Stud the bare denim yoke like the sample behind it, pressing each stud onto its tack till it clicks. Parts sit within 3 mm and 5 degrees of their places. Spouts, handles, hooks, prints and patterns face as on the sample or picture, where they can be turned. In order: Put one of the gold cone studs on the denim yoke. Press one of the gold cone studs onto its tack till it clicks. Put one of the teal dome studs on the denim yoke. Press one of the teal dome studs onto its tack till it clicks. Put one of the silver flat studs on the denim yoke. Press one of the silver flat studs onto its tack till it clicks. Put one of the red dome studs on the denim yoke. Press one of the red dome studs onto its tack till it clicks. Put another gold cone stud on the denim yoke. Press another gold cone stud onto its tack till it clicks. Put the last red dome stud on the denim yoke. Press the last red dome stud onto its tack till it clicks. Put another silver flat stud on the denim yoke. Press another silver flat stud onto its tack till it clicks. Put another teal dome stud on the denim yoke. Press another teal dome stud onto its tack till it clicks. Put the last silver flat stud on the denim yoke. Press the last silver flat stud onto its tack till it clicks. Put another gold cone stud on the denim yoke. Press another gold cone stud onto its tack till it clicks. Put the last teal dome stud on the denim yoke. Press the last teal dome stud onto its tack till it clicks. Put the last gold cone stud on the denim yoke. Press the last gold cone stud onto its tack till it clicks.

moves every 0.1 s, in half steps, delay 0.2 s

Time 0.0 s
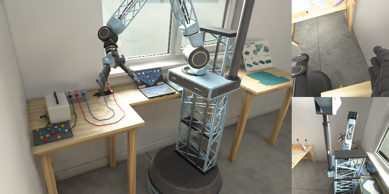C527 R469610496527571435404516477152t500408676i530590678m500590678r470590678e526482578

hold
Ri500503499r500503499
Ri500513494r500513494
Ri500520490r500520490
Ri500528482r500528482
Ri500522485r500522485
Ri500515489r500515489
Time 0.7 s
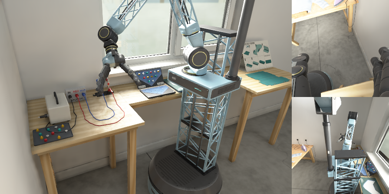C527 R469610496527571435404516477152t500408676i530609669m500590678r470609669e526482578

Ri500507494r500507494
hold
Ri500501499r500501499
R507502493500496503500t500504500m500497500
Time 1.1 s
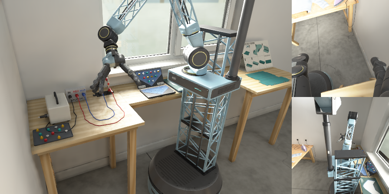C527 R469610496527571435404516477152t500407676i530622660m500590678r470622660e526482578

R517504481501488507500t500507500m500493500
R532508464504478513500t500510500m500490500
R546512450504468518500t500511500m500489500
R558514442505462523500t500510499m500490499
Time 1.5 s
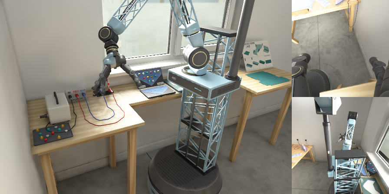C527 R472611493529573438405512470146t500414676i530623659m500583679r470623659e527482577

R562514440504460524500t500508499m500490499
R562512440504460524500t500506499m500490499
R562512443502458523500t500506500m500489500
R562510443502458523500t500507500m500489500
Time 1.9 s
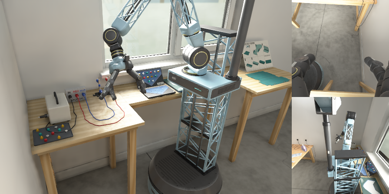C527 R484614482532579448416499445122t500425676i530623659m500570678r470623659e529482571

R563510445501458524500t500508500m500488500
R565508446501458524500t500508500m500488500
R566506450500458523500t500509500m500488500
R566506450498458521500t500509500m500488498
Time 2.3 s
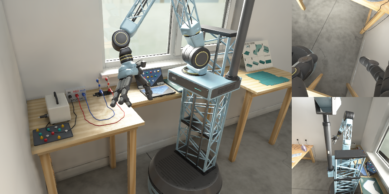C527 R495616472533584458434488426104t500431676i530623659m500558678r470623659e531482567

R566506453497458523500t500509500m500488492
R567506452497458523500t500509500m500489488
R569504453497458523500t500509500m500490485
R570502455495456521500t500509500m500490490
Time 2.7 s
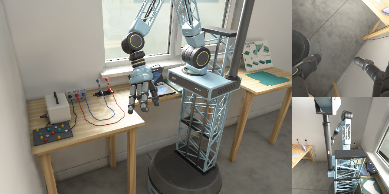C527 R510618461530589467465478409076t500441676i530623659m500540671r470623659e535481560

R570500457495458521500t500510496m500490494
R572500459494458520500t500511491m500490498
R574500459494458520500t500511486m500494499
R576500460494456520500t500511485m500495500
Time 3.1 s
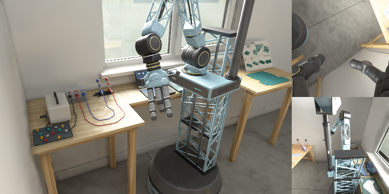C527 R524618453526593473497472404052t500453673i530623659m500528660r470623659e539481556

R577498462494456520500t500510489m500495500
R578496463493458521500t500509494m500495500
R580496465491458520500t500507499
R581494466491456520500t500506501
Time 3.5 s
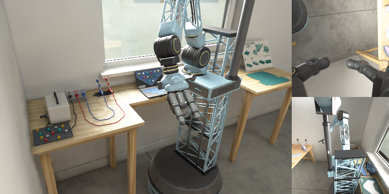C527 R539618445520595476530470409032t500467657i530623659m500522660r470623659e544481551

R581494469491456517500t500505501
R585492471491456517500t500506500
R587492472491458517500t500505500
R588490473490458518500t500500499m500499500
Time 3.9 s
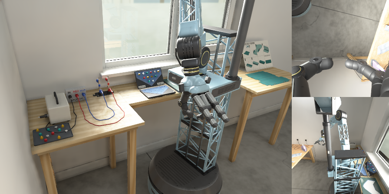C527 R555617439516596476560471425024t500473658i530623659m500521660r470623659e549481548

R590490475488456517500t500503498i500500499m500494497r500500499
R591490479488456517500t500501500i500502498m500501500r500502498
R592488481488456517500t500502500i500502498m500498499r500502498
R598488483488456517500i500505496m500503502r500505496
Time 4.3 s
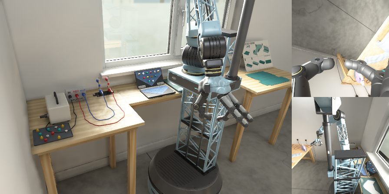C527 R573615434512596473583475449019t500476657i530620661m500518659r470620661e554481545

R599486485488456514500m500502501
R599486488488456514500
R599486491487458515500t500501500
R602486496487458515500
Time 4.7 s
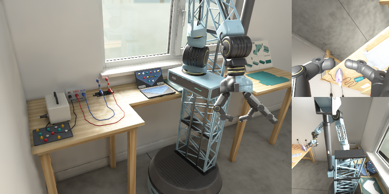C527 R593613430511594469596482479021t500476657i530624657m500520660r470624657e560481543

R605484499486456514500
R602482502487456512500
R599484505487458512500
R586486506488466511500
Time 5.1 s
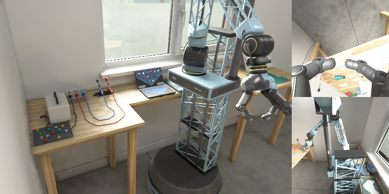C527 R611610430511593464599491507020t500477657i530625657m500521660r470625657e565480542

R569488506491472508500
R544492505493482504500
hold
hold
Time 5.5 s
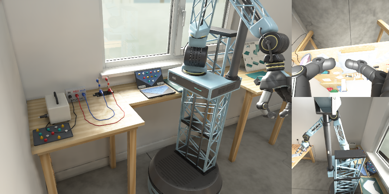C527 R628607431513591460595500530020t500477657i530625657m500521660r470625657e570480542

R499498501
hold
hold
hold
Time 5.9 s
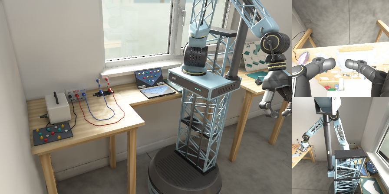C527 R629607431513591460595500531020t500477657i530625657m500521660r470625657e570480542

B500500499
B500500495
B500500489
B500500483
B500500477
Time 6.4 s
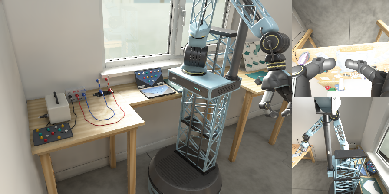C527 R626607430513591459596500530020t500477657i530625657m500521660r470625657e570480542

R497500500 B500500472
B500500466
B500500461
B500500456
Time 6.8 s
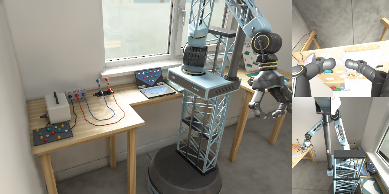C527 R614607428510591459597500522020t500477657i530625657m500521660r470625657e566480544

B500500452
B500500447
R497500500 B500500442
B500500438
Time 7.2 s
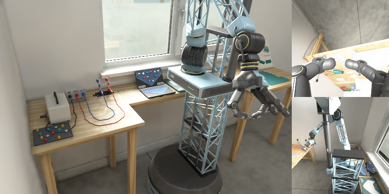C527 R594607426505591458599500511020t500477657i530625657m500521660r470625657e561480546

B500500434
B500500430
B500500426
R499498501 B500500424
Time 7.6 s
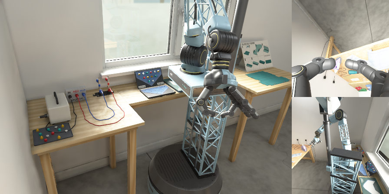C527 R564608428498591458600500494020t500477657i530625657m500521660r470625657e552480552

B500500421
B500500418
B500500416
B500500415
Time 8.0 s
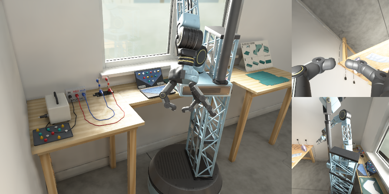C527 R528607437489591459596500473020t500477657i530625657m500521660r470625657e543480561

B500500414
B500500412
B500500411
B500500411
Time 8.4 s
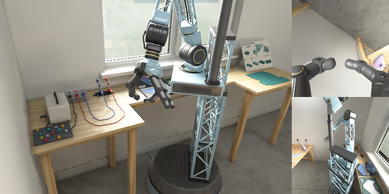C527 R488607459478591464585500448020t500477657i530625657m500521660r470625657e534480576

B500500411
B500500412
B500500413
B500500414
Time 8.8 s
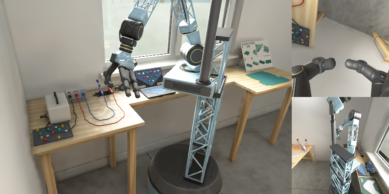C527 R457607489470591470570500428020t500477657i530625657m500521660r470625657e531480590

B500500415
B500500417
B500500420
B500500423
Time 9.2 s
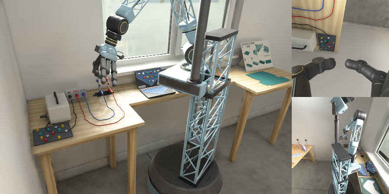C527 R435607523464591478551500414020t500477657i530625657m500521660r470625657e531480604

B500500426
B500500429
B500500432
B500500436
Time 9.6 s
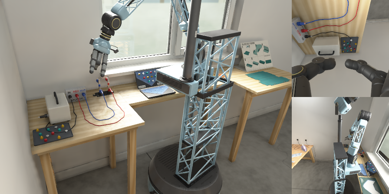C527 R423607557460591486532500405020t500477657i530625657m500521660r470625657e533480616

B500500440
R501500499 B500500445
B500500450
B500500455
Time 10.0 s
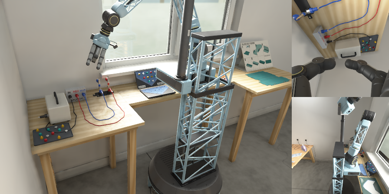C527 R418607586458591493515500401020t500477657i530625657m500521660r470625657e537480625

B500500459
B500500464
B500500470
R500500497 B500500476
